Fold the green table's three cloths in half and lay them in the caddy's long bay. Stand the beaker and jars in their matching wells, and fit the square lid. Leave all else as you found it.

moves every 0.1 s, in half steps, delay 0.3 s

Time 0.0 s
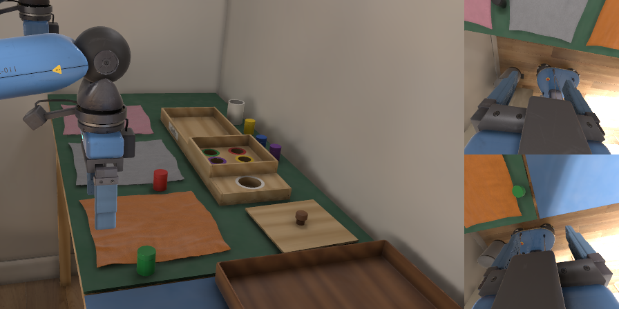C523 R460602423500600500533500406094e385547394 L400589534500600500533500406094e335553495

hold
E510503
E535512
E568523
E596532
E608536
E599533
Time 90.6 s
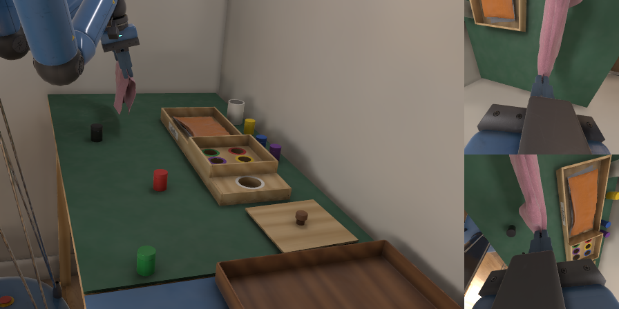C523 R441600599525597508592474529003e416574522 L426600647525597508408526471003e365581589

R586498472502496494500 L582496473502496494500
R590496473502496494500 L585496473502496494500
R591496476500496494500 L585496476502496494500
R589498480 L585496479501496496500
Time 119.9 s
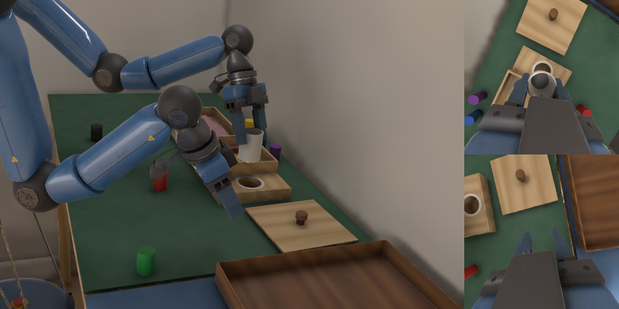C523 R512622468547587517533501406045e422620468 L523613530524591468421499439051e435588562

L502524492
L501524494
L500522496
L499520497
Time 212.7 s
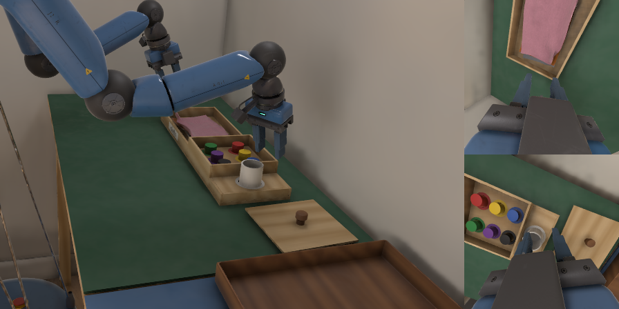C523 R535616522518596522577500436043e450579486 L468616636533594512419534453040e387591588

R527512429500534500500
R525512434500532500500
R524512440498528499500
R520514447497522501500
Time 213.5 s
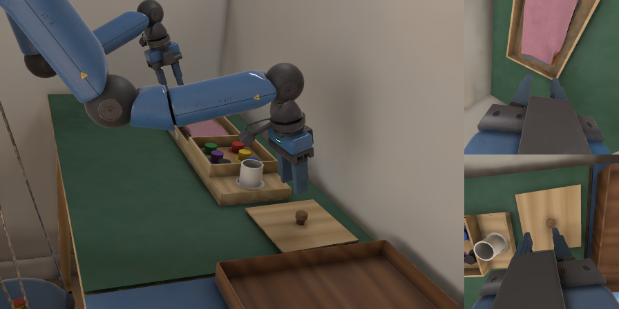C523 R545621495525596512543500410043e453578478 L468616636533594512419534453040e387591588

R508518493
R506514496
R504508497
hold
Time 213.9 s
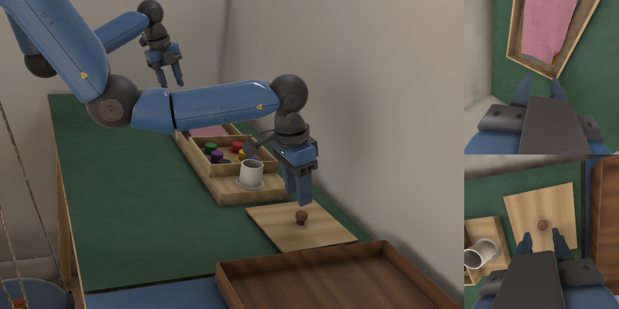C523 R548626491525596510540499408043e454577477 L468616636533594512419534453040e387591588

hold
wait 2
R501512503
R505522503
R507528504
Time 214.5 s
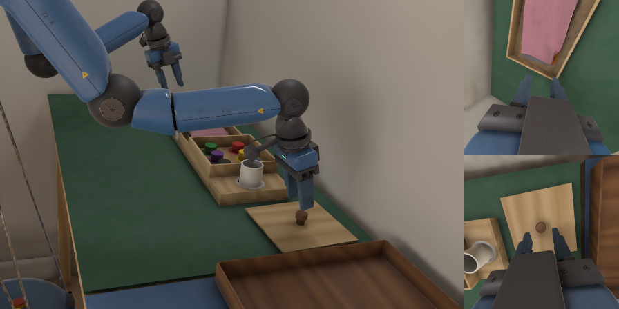C523 R548627490525596510540499408043e454577477 L468616636533594512419534453040e387591588

R509532505
R507530504
R505522503
R504516502
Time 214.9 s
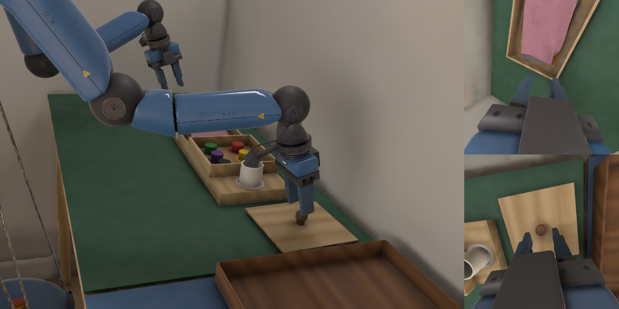C523 R550632491525596510540499408043e456576477 L468616636533594512419534453040e387591588

R504510502
R502508501
R502508501
R502506501
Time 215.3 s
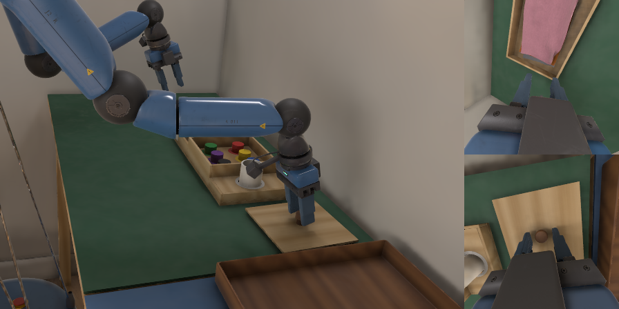C523 R551637491525596510540499408043e457575477 L468616636533594512419534453040e387591588

hold
R500502500
hold
hold
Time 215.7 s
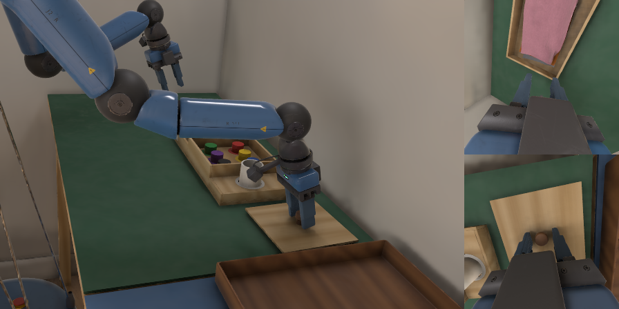C523 R551639492525596510540499408043e457575477 L468616636533594512419534453040e387591588

hold
R498498499500500500493
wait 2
R500500500
hold
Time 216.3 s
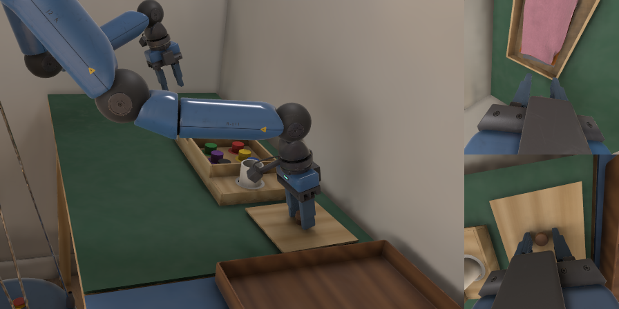C523 R551639492525596510540499408043e457575477 L468616636533594512419534453040e387591588

R500500500500500500493
hold
R500498500500500500493
hold
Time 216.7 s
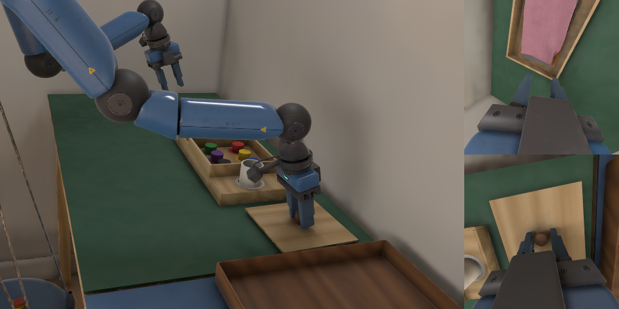C523 R551639492525596510540499408030e457575477 L468616636533594512419534453040e387591588

R500498500500500500493
hold
R500498500500500500493
hold
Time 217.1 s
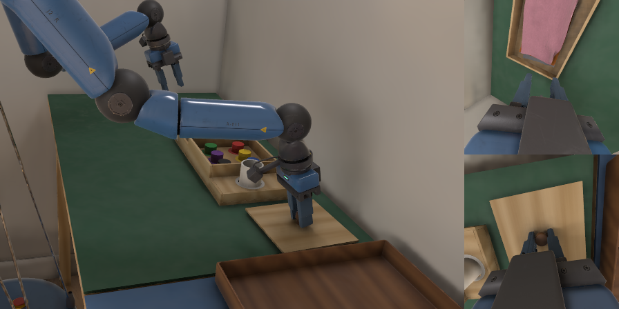C523 R551639492525596510540499408025e457575477 L468616636533594512419534453040e387591588

hold
hold
hold
R499498502
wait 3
R498488499
R498478499
R501472498
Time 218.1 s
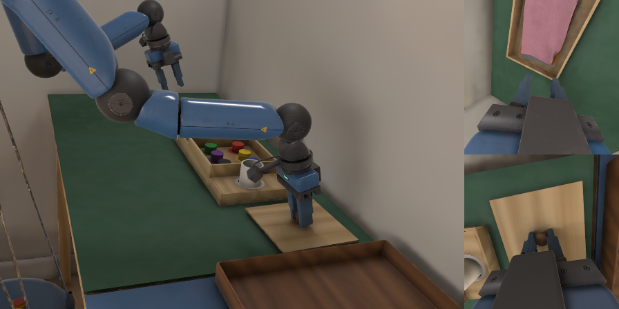C523 R551639492525596510540499408025e457575478 L468616636533594512419534453040e387591588

R501468498
R498464499
R497462501
R496456503
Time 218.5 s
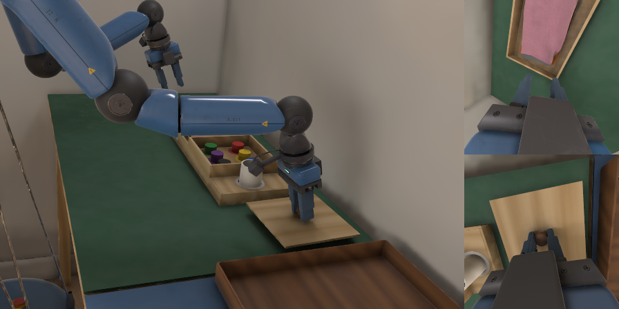C523 R551635492525596510540499408025e457575477 L468616636533594512419534453040e387591588

R495452504
R495454506
R494458508
R493466510500502500500
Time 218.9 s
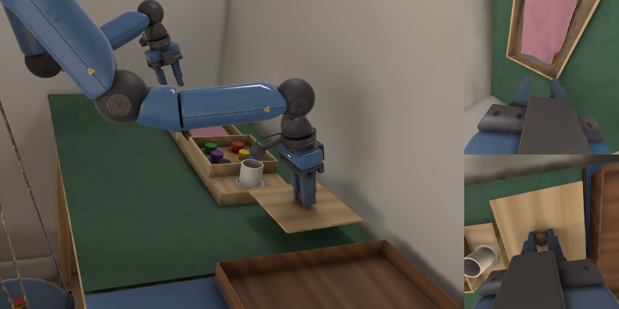C523 R551626492525596510540499408025e457575477 L468616636532594512419534453040e387591588

R490474511
R486484518
R480490530
R472492546
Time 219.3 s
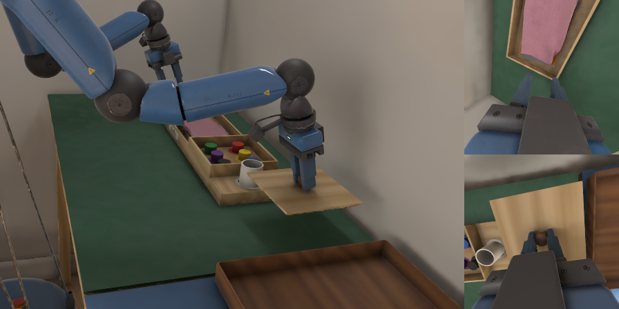C523 R549617494525596510539499408025e456575479 L468616636533594512419534453040e387591588

R464494562500502500500
R457494575
R454494582
R452496586500502500500
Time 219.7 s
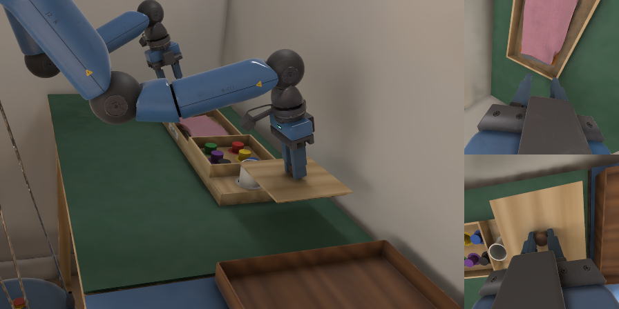C523 R543616504525596510538499408025e452578482 L468616636532594512419534453040e387591588

R453496584
R456498578
R458498573
R461498568500502500500
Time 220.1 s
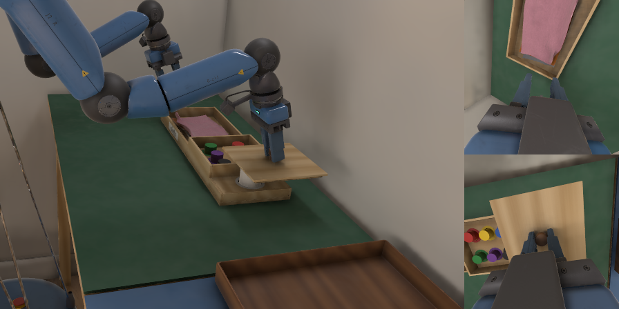C523 R533615523526596509537499407025e446580489 L468616636532594512419534453040e387591588

R462498566
R463500564
R463502564
R466502559502502501500
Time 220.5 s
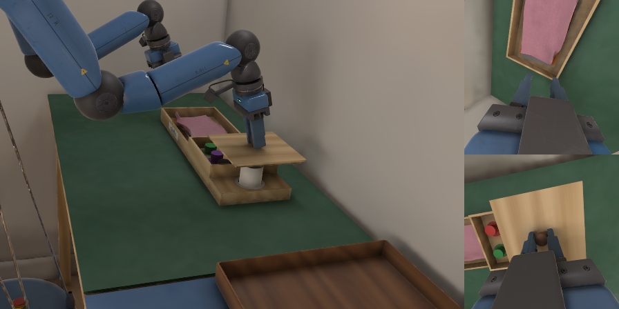C523 R525615536526596508536498407025e443581494 L468616636532594512419534453040e387591588

R469502552
R477502540
R484502528
R489506517
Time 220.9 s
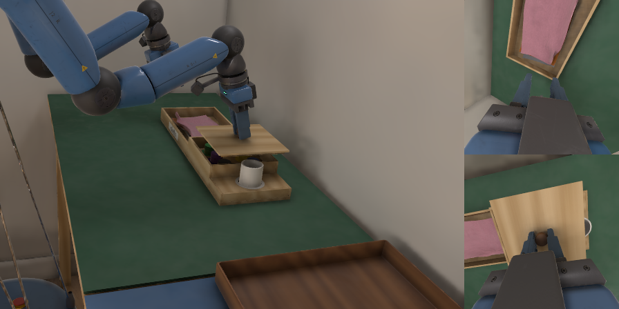C523 R517616550525596508535499406025e440581499 L468616636533594512419534453040e387591588

R494508508
R496510503
R496512503
R498514504
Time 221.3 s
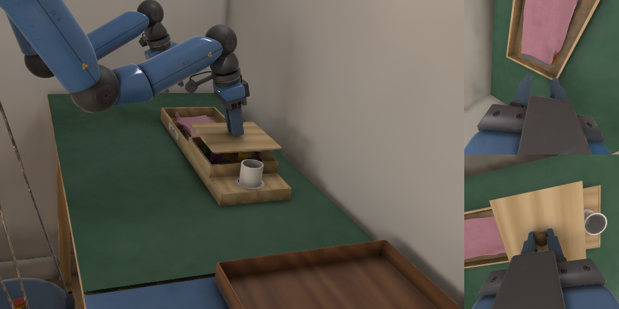C523 R514617556525596509535499406025e439580502 L468616636533594512419534453040e387591588

R499512502
R498510499
R498508499
R500506500
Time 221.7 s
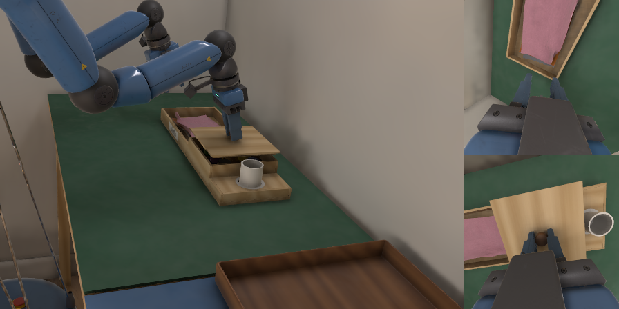C523 R514621556525596509535499406025e438581502 L468616636533594512419534453040e387591588

R500504500
R500502500
hold
hold
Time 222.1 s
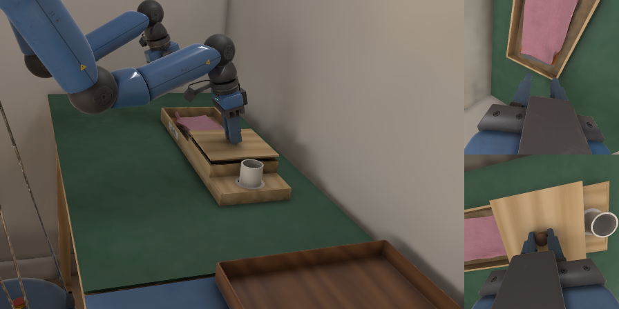C523 R514623556525596509535499406025e438581502 L468616636533594512419534453040e387591588

hold
R498500499
hold
R500502500
R500504500
R500504500
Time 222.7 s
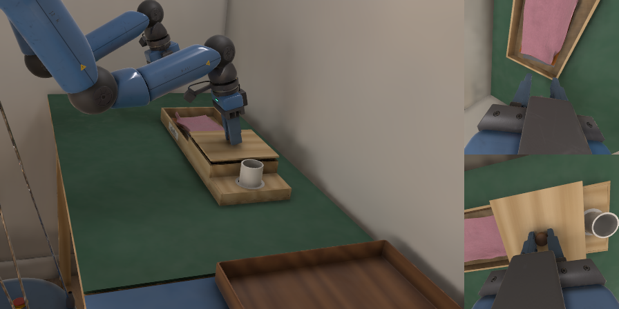C523 R514623556525596509535499406025e438581502 L468616636533594512419534453040e387591588

R498504499
R498504499
R498504499
R500502500500502500500
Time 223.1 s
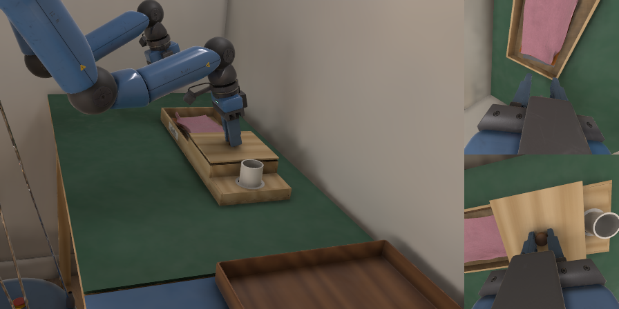C523 R514624556525596509535499406025e438581502 L468616636533594512419534453040e387591588

R500502500
hold
hold
R498502499
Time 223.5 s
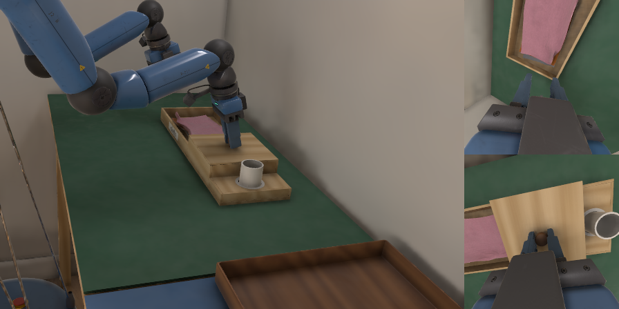C523 R514625556525596508534499406025e438581502 L468616636533594512419534453040e387591588

hold
R498504499
R498506499
R498508499
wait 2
R498506499
R498502499
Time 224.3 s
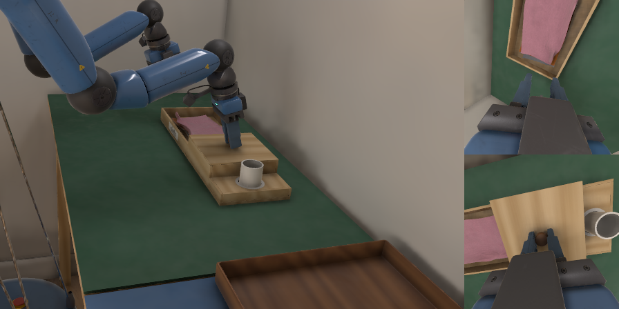C523 R514625556526596509534499406025e438581501 L467616636533594512419534453040e387591588

R498500499
R498498499500500500505
hold
R500498500500500500519
hold
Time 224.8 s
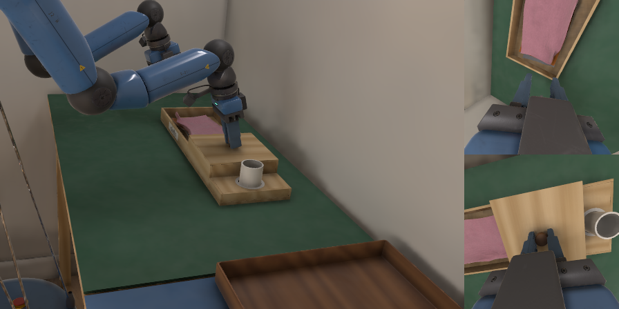C523 R514625556526596509534499406025e438581501 L468617636532594512419534453040e387591588

hold
hold
R500500500500500500506
R500498500
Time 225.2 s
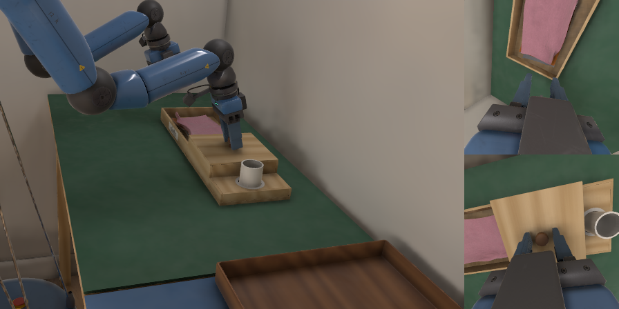C523 R514625556526596509534499406044e438581501 L468616636533594512419534453040e387591588

R498494499500500500509
R496484498
R496474498500500500510
R495464497
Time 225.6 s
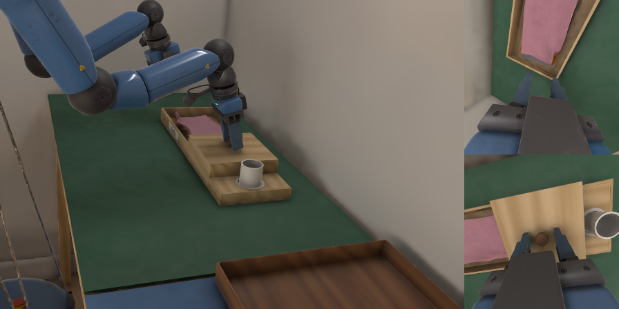C523 R514625556526596509534499406057e438581501 L468616636533594512419534453040e387591588

R488456496500500500506
R487458495
R486466493498500499504
R485476486
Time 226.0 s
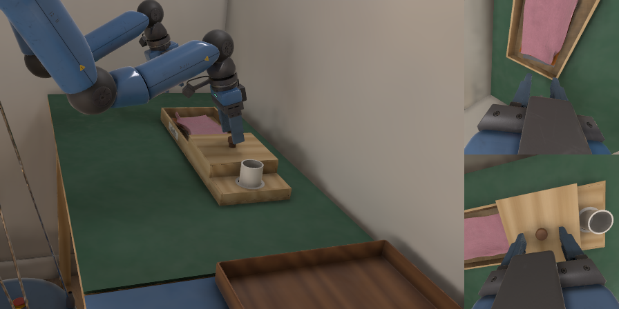C523 R512617556526596509534499406075e437581502 L468616636533594512419534453040e387591588

R485484477500498500503
R487490460501496498500
R485490445501496498503
R485490432502496496500
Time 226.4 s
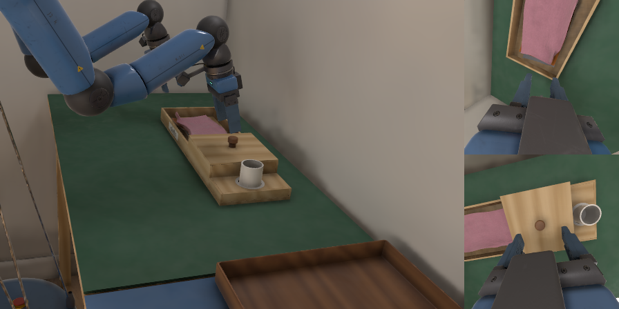C523 R509611553526596508535499406082e436583500 L468616636533594512419534453040e387591588

R484492420502494496503
R484492413502494496500
R485492410502494496500
R487494406502492496500
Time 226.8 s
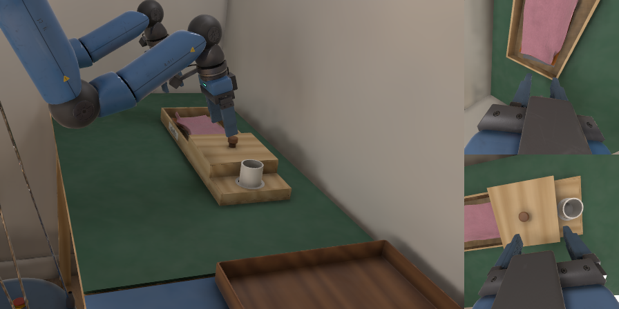C523 R506609540528595511538499407088e431586494 L468616636533594512419534453040e387591588

R488494404502492496504
R486494408502494496500
R488496413502494496500
R491496421500494496500
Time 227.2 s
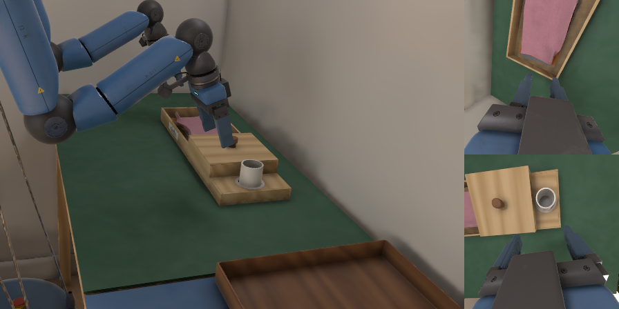C523 R503608517530594515544500410092e421592480 L468616636533594512419534453040e387591588

R491496430499494497500
R492496444501496498500
R494498459501498498500
R497498479
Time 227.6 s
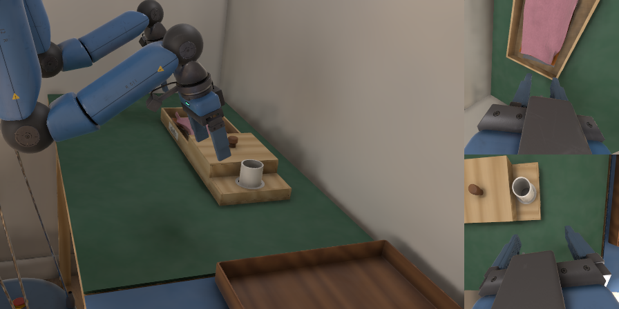C523 R501607501532593517548500412092e416593476 L468616636533594512419534453040e387591588

hold
R500500500
hold
hold
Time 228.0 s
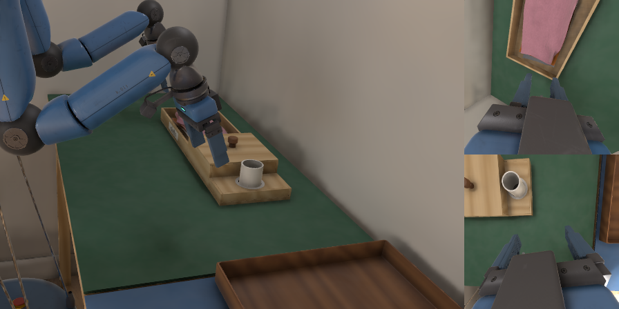C523 R499606494533593518549500413092e413594473 L468616636533594512419534453040e387591588

hold
hold
R500502500
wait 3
L506506496502502501497
L514512494501504503500
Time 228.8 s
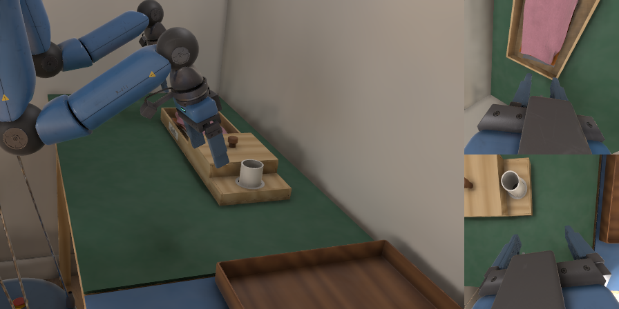C523 R500607494533593518549500413092e413594473 L468616636533594512419534453040e387591588

L522514493501508503500
L524516492503510504500
L525520490503510504500
L527520491504510502497
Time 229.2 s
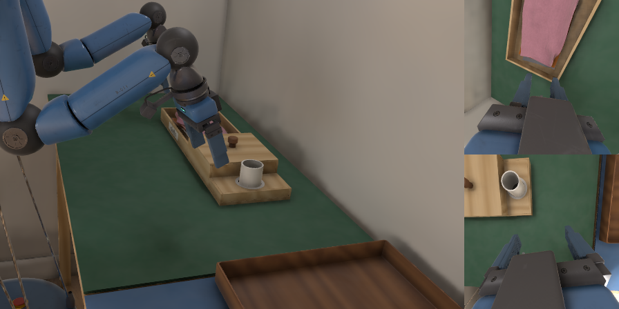C523 R499607494533593518549500413092e413594473 L470618635532594511417533455040e388591588

L524522492504510502500
L520522492501508503497
L516522495501506503500
L512522495502504501497
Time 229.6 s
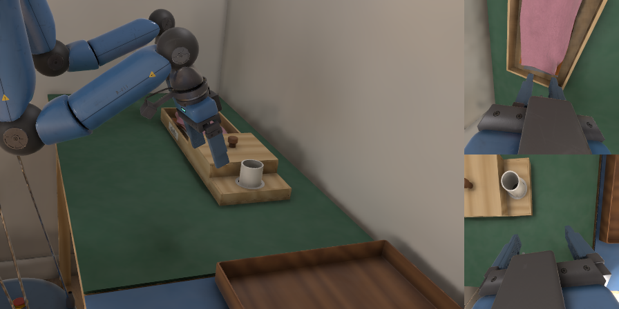C523 R500607494533593518549500413092e413594473 L476623633530595511413532463034e391590588

L505524496
L501526498500500500497
L501528498
L501528498500500500497
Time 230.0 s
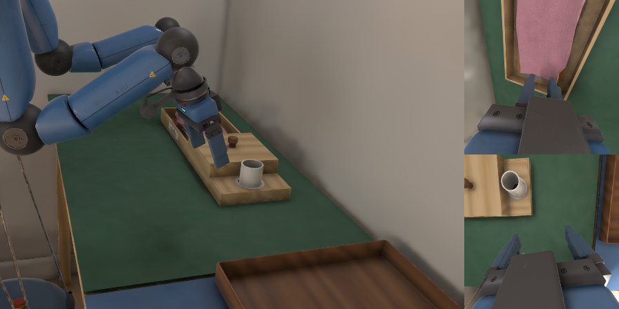C523 R500607494533593518549500413092e413594473 L479629632529595511411531466028e393589588

L498524499
L498516499500500500497
L496508498
L493502496501500498497
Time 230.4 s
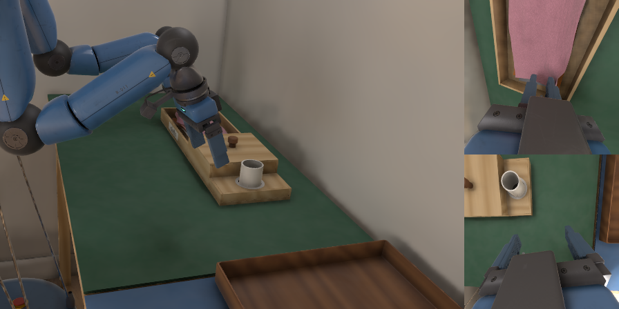C523 R500607494533593518549500413092e413594473 L479634631529595511411531466022e392589588

L487500495
L483500494500500500497
L483500494
L483502494500500500497
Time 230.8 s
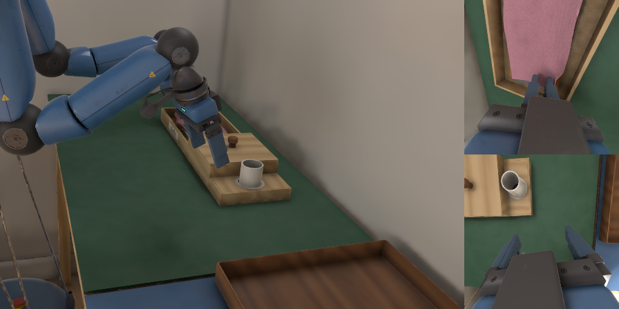C523 R500607494533593518549500413092e413594473 L477636631530595511411532467016e390590587

L485502495
L487500495500500500497
L488502496
L490504497500500500497
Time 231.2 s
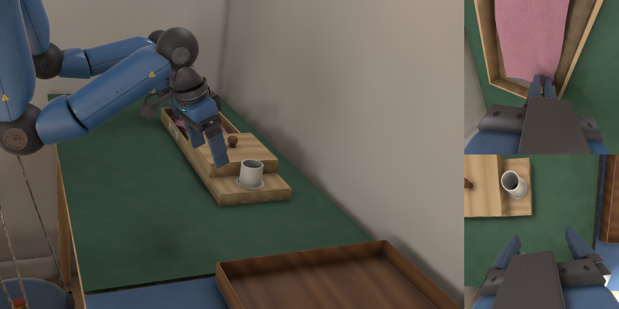C523 R500607494533593518549500413092e413594473 L474636629529595511411531467010e387591585

hold
L498502499
hold
L498504499
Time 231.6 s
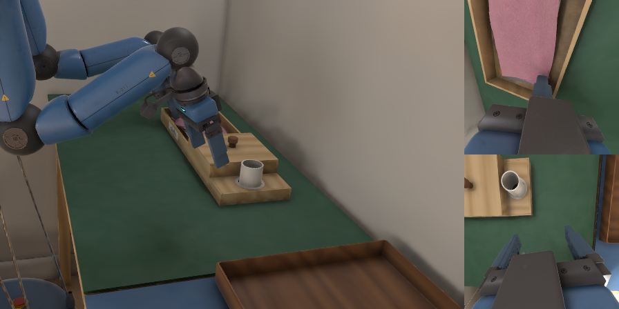C523 R500607494533593518549500413092e413594473 L472637629530595511411532467000e385592584

hold
L500500500
hold
hold
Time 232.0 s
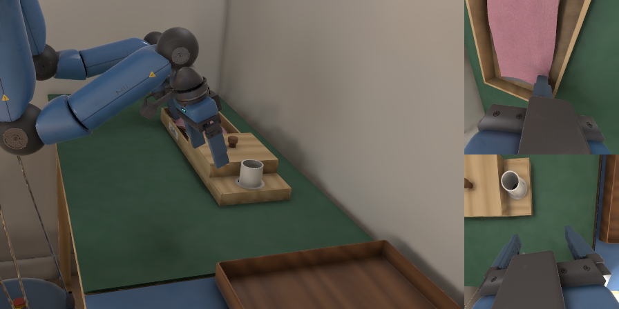C523 R500607494533593518549500413092e413594473 L472638629530595511411532467000e385592584

L500492500
L500484500
L500478500
L500474500
L502472501
L502470501500500500509
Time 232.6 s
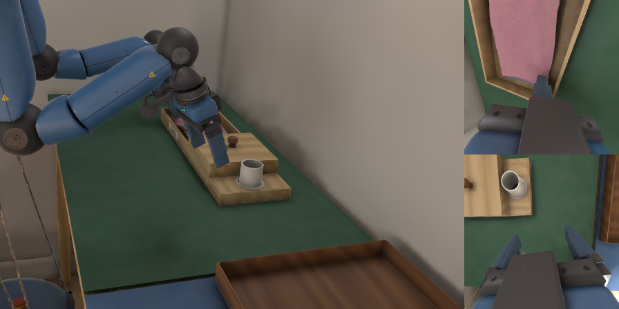C523 R500607494533593518549500413092e413594473 L472636629530595511411532467000e385592584

L497466501
L494464499499500502523
L489460499
L484458501500500500532
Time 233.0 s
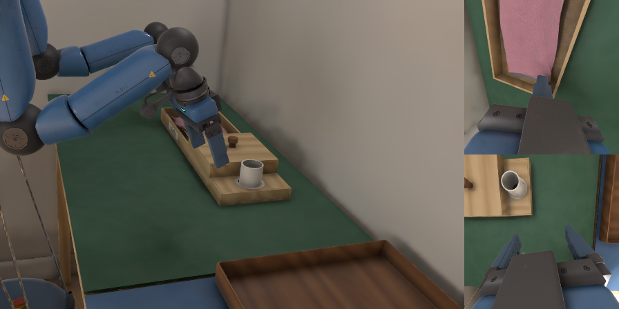C523 R500607494533593518549500413092e413594473 L472629629530595511411532467000e386591585

L481462502
L479468501500500500516
L477476502498498499500
L474482503498496499513
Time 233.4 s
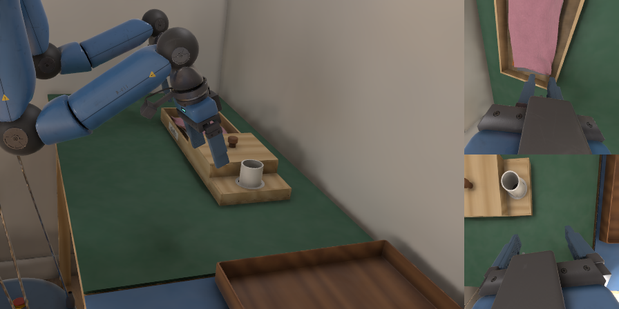C523 R500607494533593518549500413092e413594473 L469620629529595511411531467038e386591585

L467484503499494497500
L462484505498492495513
L457486505498492495500
L457486505498490495511
